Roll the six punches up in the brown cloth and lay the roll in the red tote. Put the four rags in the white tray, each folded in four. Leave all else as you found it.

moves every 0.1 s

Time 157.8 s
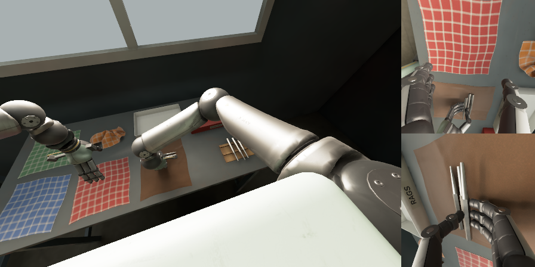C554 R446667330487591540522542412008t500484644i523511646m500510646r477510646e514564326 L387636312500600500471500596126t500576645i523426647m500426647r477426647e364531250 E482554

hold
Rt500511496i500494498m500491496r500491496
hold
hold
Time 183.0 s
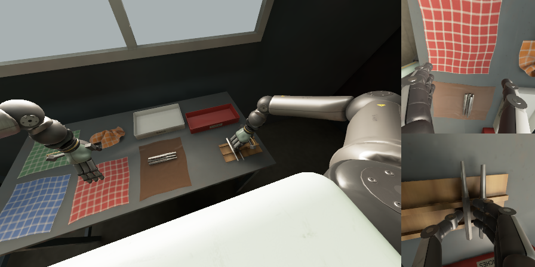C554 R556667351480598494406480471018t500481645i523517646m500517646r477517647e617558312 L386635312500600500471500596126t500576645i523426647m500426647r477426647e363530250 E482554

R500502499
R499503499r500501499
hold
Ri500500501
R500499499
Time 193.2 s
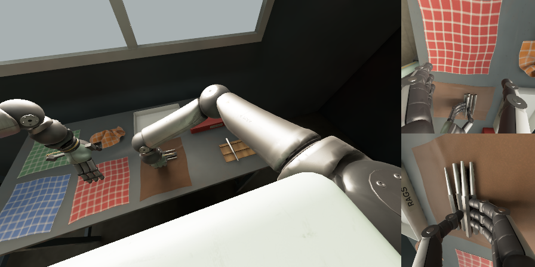C554 R446667331489593536524538410011t500482645i523511647m500511646r477510646e514562327 L387635312500600500471500596126t500576645i523426647m500426647r477426647e363530250 E482554

Ri500503500m500502500r500502500
Rt500497500i500505500m500504500r500503500
Rt500498500i500505500m500503500r500503500
Rt500499500i500505500
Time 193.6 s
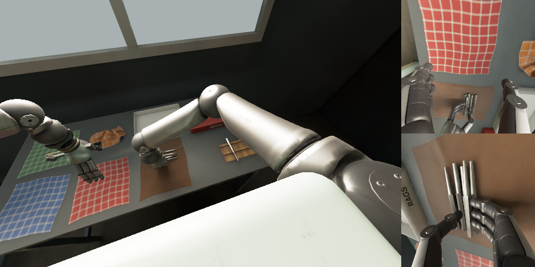C554 R446667331489593536524538410016t500480645i523514646m500514646r477513646e514562327 L387635312500600500471500596126t500576645i523426647m500426647r477426647e363530250 E482554

Ri500505501
hold
hold
R501499499
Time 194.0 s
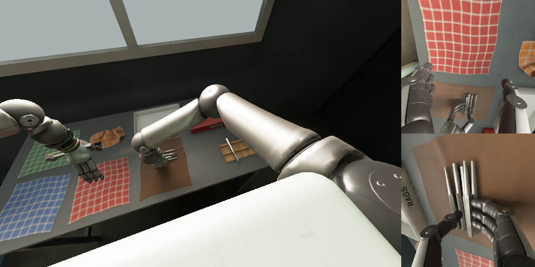C554 R446667331489593536524538410017t500480645i523515646m500515646r477514646e514562327 L387635312500600500471500596126t500576645i523426647m500426647r477426647e363530250 E482554

hold
R502499500
R502499500
R501499500i500503502
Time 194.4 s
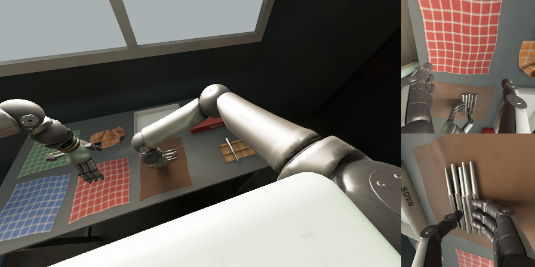C554 R446666331489593536524538410017t500480645i523517647m500515646r477514646e514562327 L387635312500600500471500596126t500576645i523426647m500426647r477426647e363530250 E482554

hold
Ri500502502
Ri500501501
hold
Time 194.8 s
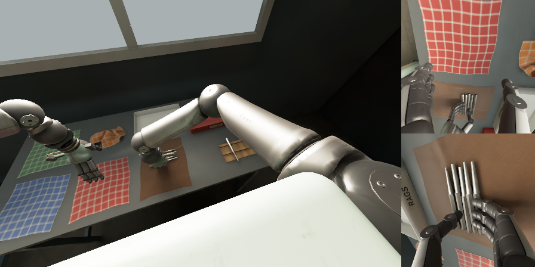C554 R446666331489593536524538410017t500480645i523517648m500515646r477514646e514562327 L387635312500600500471500596126t500576645i523426647m500426647r477426647e363530250 E482554

hold
Ri500501500
hold
Ri500501500
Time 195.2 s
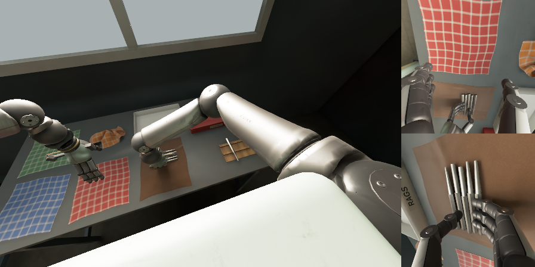C554 R446666331489593536524538410017t500480645i523516647m500515646r477514646e514562327 L387635312500600500471500596126t500576645i523426647m500426647r477426647e363530250 E482554

R502497499
R502488497
R504480497500501500500i500501500m500501500r500502500
R510478498499503500500m500502500
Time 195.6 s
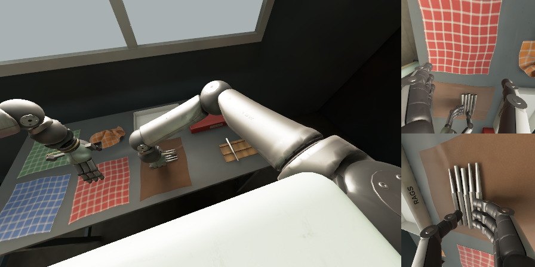C554 R447661330489593536523537410017t500480645i523517647m500515646r477515646e515559328 L387635312500600500471500596126t500576645i523426647m500426647r477426647e364530250 E482554

R518481501497506501500i500501499r500503500
R529488504495511503500
R537494508494514503500m500501501r500502501
R540497509494515503500
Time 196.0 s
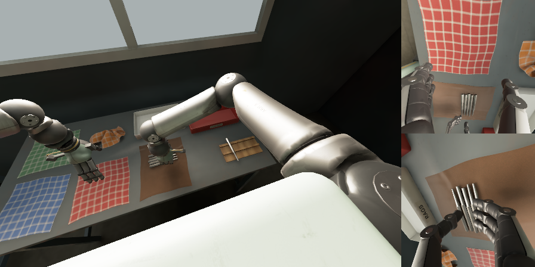C554 R459657333491595531506531405019t500480645i523518646m500517647r477517646e526557333 L387635312500600500471500596126t500576645i523426647m500426647r477426647e363530250 E482554

R540497509493516503500t500501499
R539496508493516503500
R539496509493516503500e541497509
R538497508493516503500
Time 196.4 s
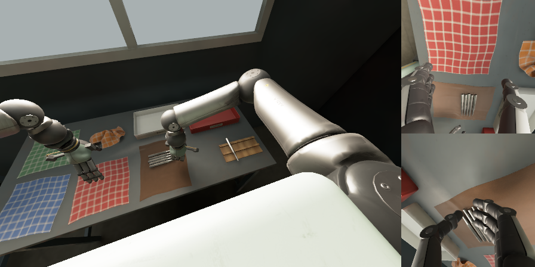C554 R474655336493597524485523404018t500481645i523518646m500517647r477518647e544557338 L387635311500600500471500596126t500576645i523426647m500426647r477426647e363530249 E482554

R538497509493516503500
R537497508493516503500
R539497508493516503500
R538497508493515503500
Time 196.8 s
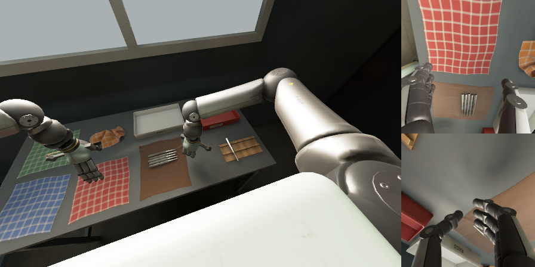C554 R492654339493599515458510410018t500481645i523518646m500517647r477518647e563556338 L387635311500600500471500596126t500576645i523426647m500426647r477426647e363530249 E482554

R537497508493515504500
R537497508493516504500e542498492
R539497508493516503500e541497490
R538497508494516503500e538495489
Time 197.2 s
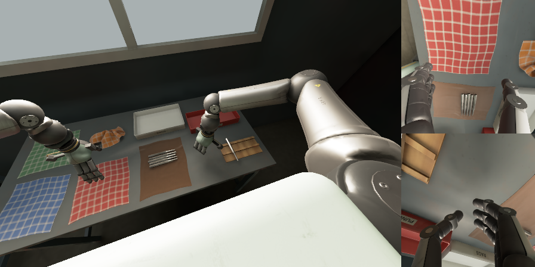C554 R505653342490599507440500420018t500481645i523518646m500517647r477518647e581556335 L386635311500600500471500596126t500576645i523426647m500426647r477426647e363530249 E482554

R539497508494516503500e539498486
R539496509493516503500e538499484
R539497509493516503500e535498483
R540497509493516503500e535497481
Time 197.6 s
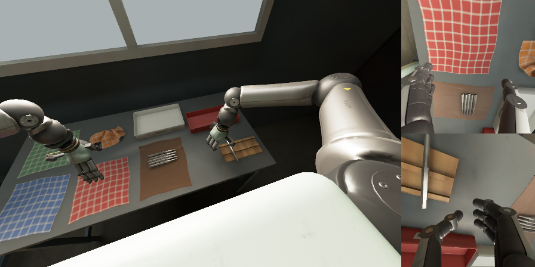C554 R524652346486599500421489439018t500481645i523518646m500517647r477518647e598555327 L386635311500600500471500596126t500576645i523426647m500426647r477426647e363530249 E482554

R541497508493516503500e533496480
R541499508493516503500
R538505507494515503500
R533517504496514502500
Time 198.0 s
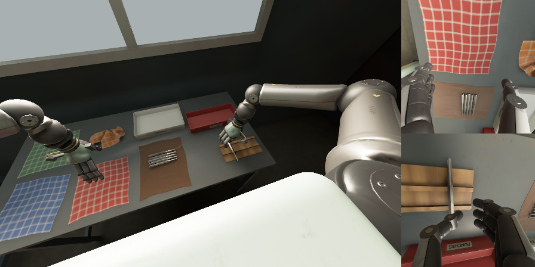C554 R540653350480598494410480461018t500481645i523518646m500517647r477518647e611554318 L386635312500600500471500596126t500576645i523426647m500426647r477426647e363530250 E482554

R526524500497512500500
R518522499498510499500
R510515499499506499500
R505507498500503500500
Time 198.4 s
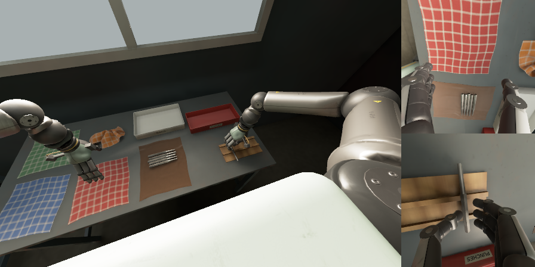C554 R547662349480598494406479473018t500481645i523518646m500517647r477518647e615557315 L386635312500600500471500596126t500576645i523426647m500426647r477426647e363530249 E482554

hold
R500499499500500500500
hold
hold
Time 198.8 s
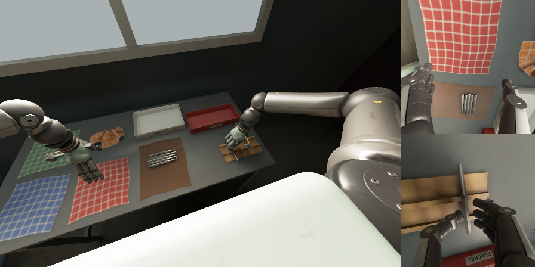C554 R547662349480598494406479473018t500481645i523518646m500517647r477518647e615557315 L386635312500600500471500596126t500576645i523426647m500426647r477426647e363530250 E482554

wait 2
R499499499
hold
R499499499
hold
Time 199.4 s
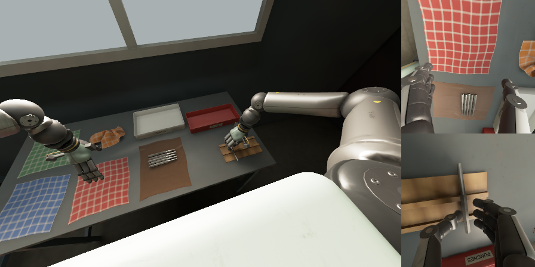C554 R547662350480598494406479473018t500481645i523518646m500517647r477518647e615557315 L386635312500600500471500596126t500576645i523426647m500426647r477426647e363530250 E482554

hold
hold
R500501499
R501504499
R501505499501499500500
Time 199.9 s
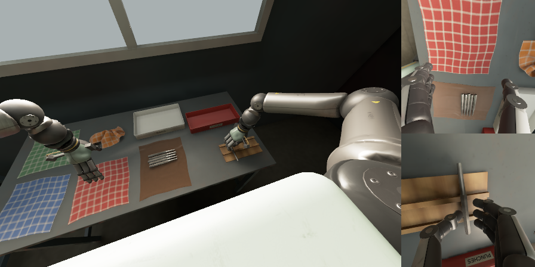C554 R547663350480598494406479473018t500481645i523518646m500517647r477518647e614557315 L386635312500600500471500596126t500576645i523426647m500426647r477426647e363530250 E482554

R501505499
R501505499500499500500
R501504499500499500500
R500503499
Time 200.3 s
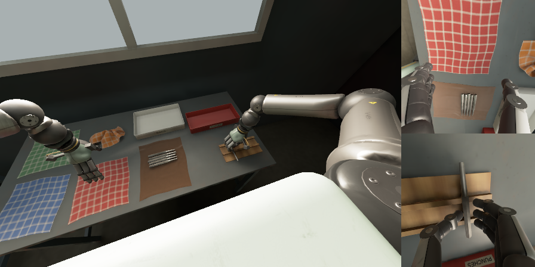C554 R547665349480598494407479471018t500481645i523518646m500517647r477518647e614558315 L386635312500600500471500596126t500576645i523426647m500426647r477426647e363530250 E482554

R500503499
R500503499
R501503499
R501503499
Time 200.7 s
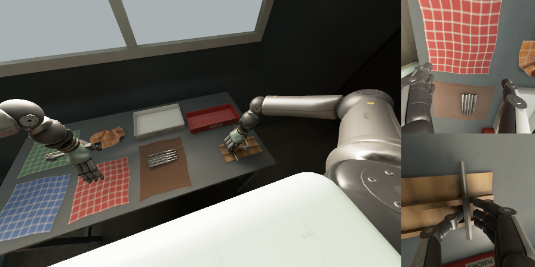C554 R547667350480598494407479471018t500481645i523518646m500517647r477518647e614559315 L386635312500600500471500596126t500576645i523426647m500426647r477426647e363530250 E482554

R500502499
R500502499
hold
R500499499
hold
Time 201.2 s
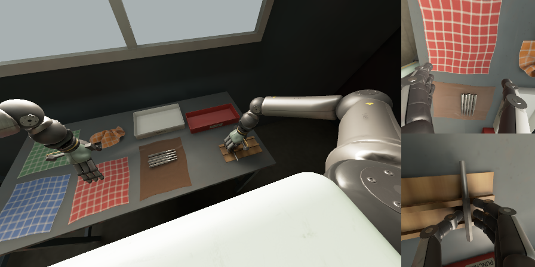C554 R547668350480598494407479471018t500481645i523518646m500517647r477518647e614559316 L386635312500600500471500596126t500576645i523426647m500426647r477426647e363530250 E482554

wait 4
Rm500498499r500498499
Rt500504500i500496500m500494499r500495499
R501499499m500494500r500495500
Ri500496500
Rt500499500i500495500m500501500r500496500
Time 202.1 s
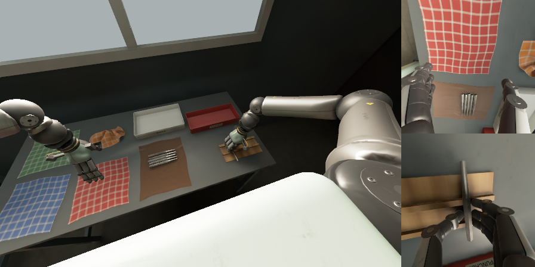C554 R547668350480598494407479471012t500483645i523515646m500513647r477514647e614559315 L386635312500600500471500596126t500576645i523426647m500426647r477426647e363530250 E482554

Ri500495500m500500499r500498500
Ri500495500r500500499
Rt500505498i500499499m500496499r500498499
Rt500512496i500496498m500494498r500495498
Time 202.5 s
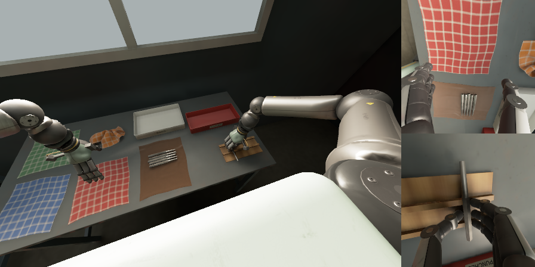C554 R547667350480598494407479471013t500482645i523513647m500513646r477513646e614559315 L386635312500600500471500596126t500576645i523426647m500426647r477426647e363530250 E482554

Rt500517493i500493496m500491497r500492497
Rr500492497
Ri500492497m500491497r500491497
Rt500512495
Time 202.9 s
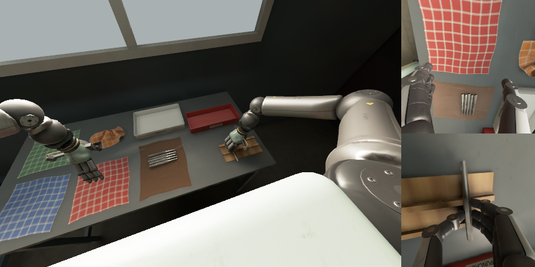C554 R547668350480598494407479471009t500486643i523513646m500512646r477512646e614559315 L386635312500600500471500596126t500576645i523426647m500426647r477426647e363530250 E482554

Rm500490496
hold
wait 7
R500495499
R500490499
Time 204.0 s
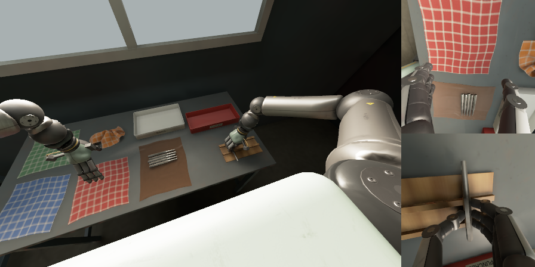C554 R547667349480598494407479471008t500486643i523513646m500512646r477512646e614559315 L386635312500600500471500596126t500576645i523426647m500426647r477426647e363530250 E482554

R499488500
R499487499
R495482499
R491477499500499500500
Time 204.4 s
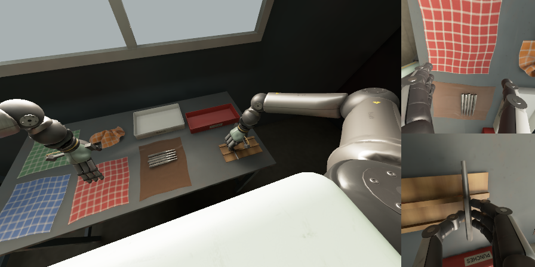C554 R547661349480598494407479471008t500486643i523512646m500512646r477512646e615557315 L386635311500600500471500596126t500576645i523426647m500426647r477426647e363530249 E482554

R483477498501497500500
R476481496501493499500t500511496m500490496r500491496
R469488493502488498500
R465495493503485498500
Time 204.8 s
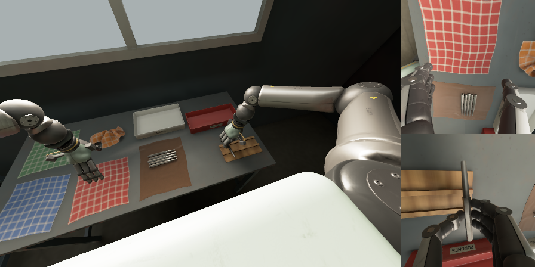C554 R539654349481598494409481464008t500486644i523512646m500512646r477512646e610556319 L386635312499600500471500596126t500576645i523426647m500426647r477426647e363530250 E482554

R463498492502484499500e469500522
R464499492502484499500
R465499492503483498500
R464498491503483498500
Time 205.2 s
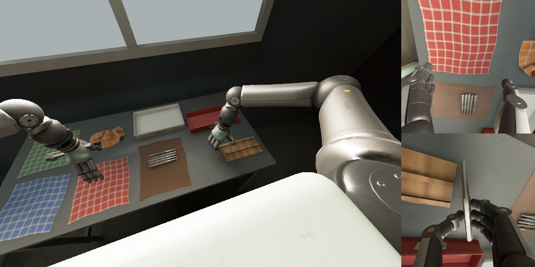C554 R522654345486599494422485440008t500485644i523512646m500511646r477511646e597556328 L386635311500600500471500596126t500576645i523426647m500426647r477426647e363530249 E482554

R464498491503483499500
R465498492503483499500
R467499492503484499500
R466499492503483498500
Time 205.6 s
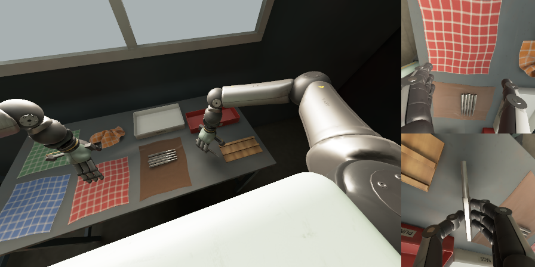C554 R506653342489599495439489422008t500485644i523512646m500511646r477511646e582557334 L386635311500600500471500596126t500576645i523426647m500426647r477426647e363530249 E482554

R466499492503483498500
R466498492503484499500e460496508
R466498492503484499500
R466498492504483499500
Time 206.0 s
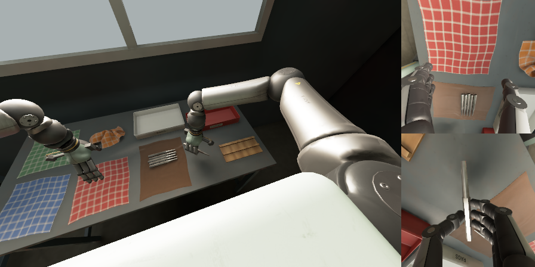C554 R492653340493600497460494409008t500485644i523512646m500511646r477511646e565556338 L387635311500600500471500596126t500576645i523426647m500426647r477426647e363530249 E482554

R466498491504483498500
R466498492503483498500
R467498492503484499500
R467499492503484499500
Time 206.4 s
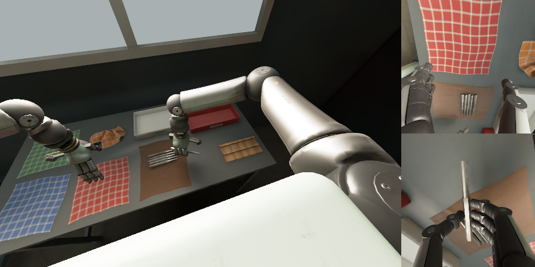C554 R477653337496600500485500401008t500485644i523512646m500511646r477511646e548555338 L387635311500600500471500596126t500576645i523426647m500426647r477426647e363530249 E482554

R466499491503483499500
R463499491503483498500
R462503492503483499500
R463509492503484499500
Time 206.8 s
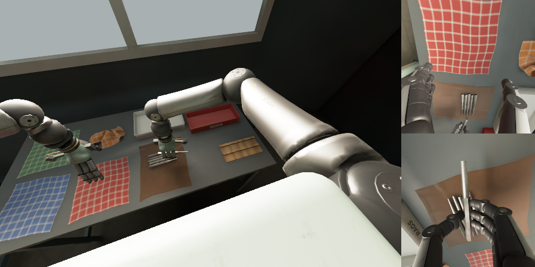C554 R460654334498600504510504401008t500485644i523512646m500511646r477511646e530555335 L387635311500600500471500596126t500576645i523426647m500426647r477426647e363530249 E482554

R467517493502487499500e458506482
R470522495501489500500
R479519498501492501500
R487513498501494500500
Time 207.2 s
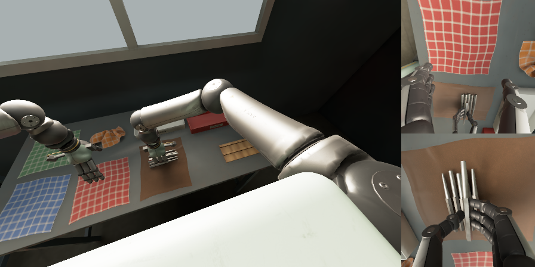C554 R448663332499600505527505404008t500485644i523512646m500511646r477511646e515559328 L387635311500600500471500596126t500576645i523426647m500426647r477426647e364530250 E482554

R495506499
R499501499
hold
R501498499500500501500t500511496m500490496
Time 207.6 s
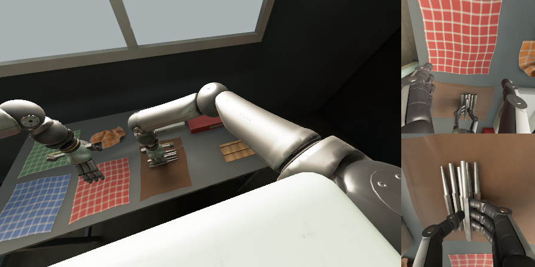C554 R446665332499600505529505405008t500485644i523512646m500511646r477511646e512560326 L387635311500600500471500596126t500576645i523426647m500426647r477426647e364530250 E482554

hold
hold
hold
hold
R503499499
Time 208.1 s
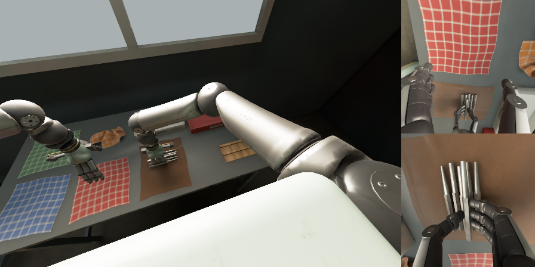C554 R446665332498600505529506405008t500485644i523512646m500511646r477511646e513560327 L387635311500600500471500596126t500576645i523426647m500426647r477426647e364530250 E482554

hold
hold
hold
R502499499
R502501499
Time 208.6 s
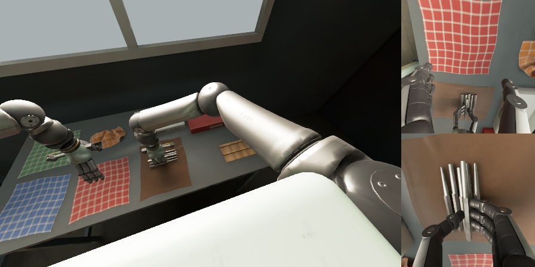C554 R446665332498600505529505405008t500485644i523512646m500511646r477511646e513560327 L387635311500600500471500596126t500576645i523426647m500426647r477426647e364530250 E482554

R502502499
R501502499
R501502499
R501503499
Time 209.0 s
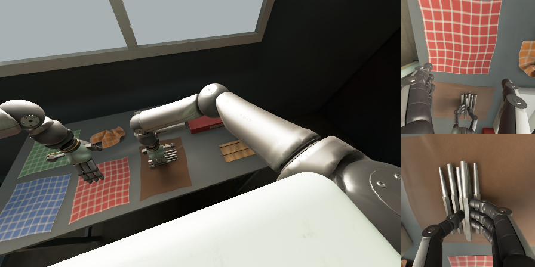C554 R446667332498600505529505405008t500485644i523512646m500511646r477511646e513561327 L387635311500600500471500596126t500576645i523426647m500426647r477426647e363530250 E482554

R502502499
hold
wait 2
R501499499t500506498i500497499m500495498r500496499
Rt500499500i500499500m500499500r500499500
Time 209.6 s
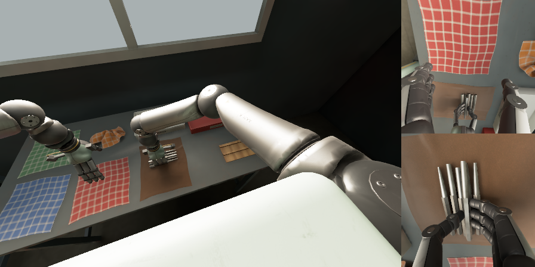C554 R446668332498600505529505405008t500485644i523512646m500511646r477511646e513562326 L387635311500600500471500596126t500576645i523426647m500426647r477426647e363530250 E482554

R501498499i500501500m500501500r500501500
hold
Rt500500499i500502500m500502500r500502500
Rt500499500i500502500r500502500
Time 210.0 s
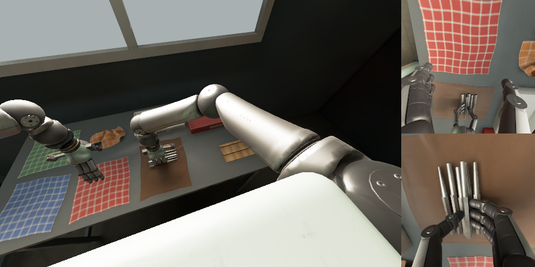C554 R446667332498600505529506405011t500483645i523513646m500512646r477512646e513562326 L387635311500600500471500596126t500576645i523426647m500426647r477426647e363530250 E482554

Rt500497500i500503500m500503500r500503500
hold
hold
Ri500502500m500503500r500502500
Rt500501500i500502500m500503500r500503500
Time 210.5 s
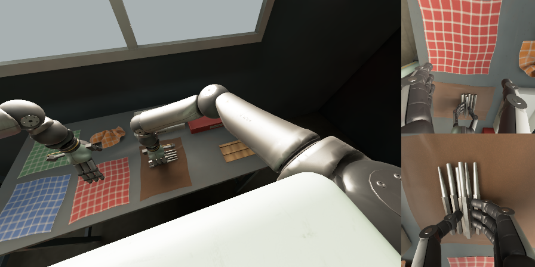C554 R446667332498600505529506405017t500480645i523516646m500515646r477515646e513562326 L387635311500600500471500596126t500576645i523426647m500426647r477426647e363530250 E482554

Rt500501500i500502500
Rt500500501
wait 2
R501498499r500501501
hold
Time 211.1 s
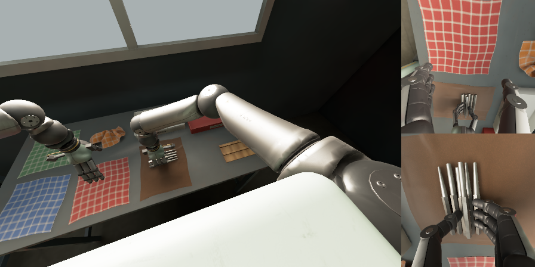C554 R446667332498600505529505405020t500480645i523517646m500518646r477517646e513561326 L387635311500600500471500596126t500576645i523426647m500426647r477426647e364530250 E482554

Rt500500499
hold
R502499500
hold
R502495499
R501487499
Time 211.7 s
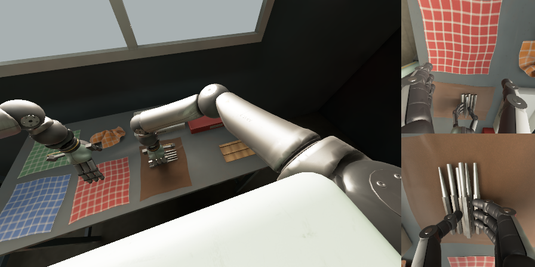C554 R446666332498600505529505405019t500480645i523517646m500518646r477518647e513561327 L387635311500600500471500596126t500576645i523426647m500426647r477426647e363530250 E482554

R502482501
R503481503
R507483509
R512488519499501499500
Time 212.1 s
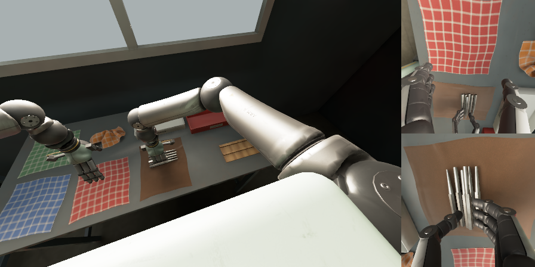C554 R447659334498600505529506405019t500480645i523517646m500518646r477518647e516557329 L387635312500600500471500596126t500576645i523426647m500426647r477426647e364530250 E482554

R517492530498501499500
R521494536497500499500
R523495537
R521495535498501500500
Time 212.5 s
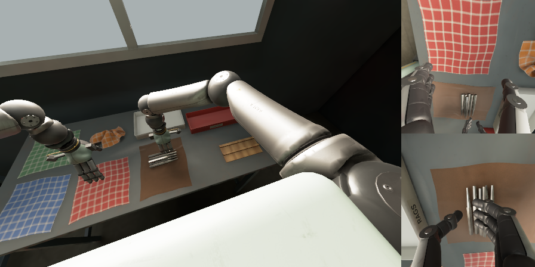C554 R455657348500600502529502404020t500480645i523517646m500518646r477518647e521554332 L387635311500600500471500596126t500576645i523426647m500426647r477426647e363530250 E482554

R516496527
R513496521
R508497512
R505499505500500499500
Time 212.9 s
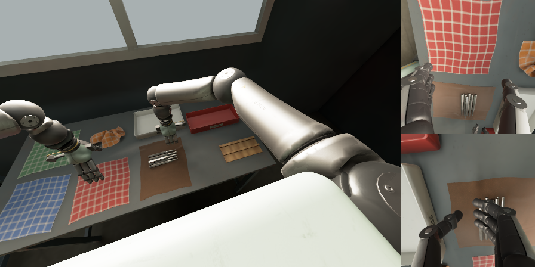C554 R460655358499600501528501404020t500480645i523517646m500518646r477518647e524553333 L387635311500600500471500596126t500576645i523426647m500426647r477426647e363530249 E482554

hold
R501499498500500500500
hold
hold
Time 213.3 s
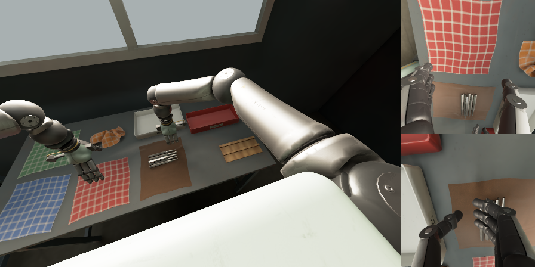C554 R461655358500600500528500404020t500480645i523517646m500518646r477518647e524553333 L387635311500600500471500596126t500576645i523426647m500426647r477426647e363530249 E482554

R502500500500504500500t500496500i500505500m500504500r500504499 L504501503500496500500t500496500i500504500m500504500r500504500
R502500501500507500500t500495500m500505500r500505499 L507503507500493500500t500493500i500507500m500507500r500507500
R502501501500510500500i500505500r500504500 L509505511500490500500t500490500i500510500m500510500r500510500
R502501502500512500500 L509506513500488500500t500489500i500510500m500510500r500510500
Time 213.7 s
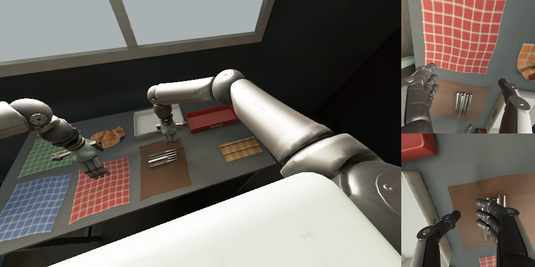C554 R461656359500600500516500401028t500476645i523522646m500522646r477522646e524554333 L389637315500600499460500591115t500568645i523435647m500435647r477435647e365531253 E482554

R502500502500513501500 L510506513500487500500t500490500i500510500m500510500r500510500
R501500502500513501500 L510505512501487500500t500492500i500511500m500511500r500511500
R502500502500513500500 L510505512501487500500t500494500i500511500m500511500r500511500
R502500501500513500500 L509506512500487500500t500494500i500511500m500511500r500511500
